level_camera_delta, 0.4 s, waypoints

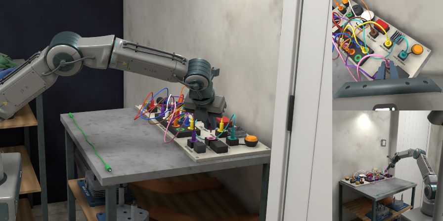R 142 526 1571, 23 81 54, 91 1 -41, 11. Base. Camera 606, 1 29 96, 100 -2 0

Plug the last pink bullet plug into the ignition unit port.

R500504501499499500490 B500500500
